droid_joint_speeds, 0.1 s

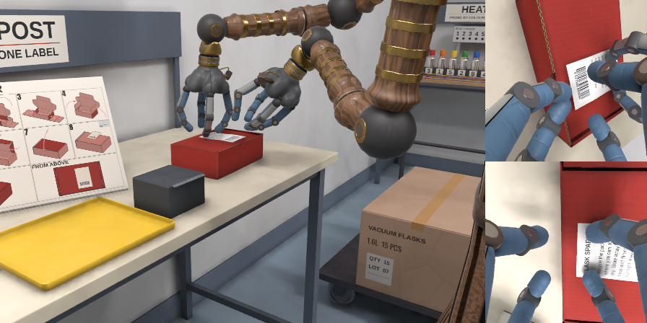R joints 22 60 -88 78 54 -82 -80, 750 -27 951, 12 0 -99, -72 69 -8, 62, tips 0 -40 179, 43 -1 180, 0 42 180, -40 0 179. L joints 3 4 -48 113 -30 -95 -104, 582 -19 980, 59 18 -79, 59 57 57, 33, tips 0 45 179, 8 3 178, -3 -8 177, -52 0 180. Torso joints 531. Base. Camera -103 1083 1264, 52 -81 -29, -84 -54 0

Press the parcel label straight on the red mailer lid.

[0.11, -0.03, 0.02, 0.28, 0.13, -0.27, 0.10, 0.66, 0.000, 0.000, 0.000, -0.010, 0.001, 0.006, 0.000, 0.000, 0.000, 0.000, 0.000, 0.000, 0.25, -0.81, 0.34, 0.65, -0.06, 0.89, -0.33, 0.91, 0.000, 0.000, 0.000, 0.000, 0.000, 0.000, 0.000, 0.000, 0.000, 0.000, 0.000, 0.000, 0.001, 0.000, 0.000, 0.00]
